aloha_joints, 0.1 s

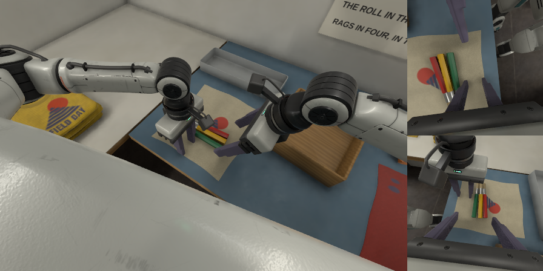R joints 68 27 -78 113 69 -69 6, 398 55 91, 11 49 -87, 98 -22 0, 100. L joints 63 48 -80 120 69 -90 -32, 369 179 14, 0 -1 -100, -98 22 0, 41. Torso joints 375. Base. Head 22 58. Camera 134 26 510, 49 20 -85, 37 -93 0
[1.093, 0.831, -1.394, 2.088, 1.206, -1.564, -0.563, 0.32, 1.182, 0.471, -1.366, 1.980, 1.207, -1.201, 0.107, 0.78, 0.375, 0.000, 0.000, 0.000, 0.384, 1.013]

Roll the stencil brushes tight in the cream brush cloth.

[1.088, 0.826, -1.399, 2.080, 1.199, -1.561, -0.565, 0.32, 1.181, 0.471, -1.366, 1.978, 1.208, -1.201, 0.105, 0.78, 0.375, 0.000, 0.000, 0.000, 0.385, 1.013]
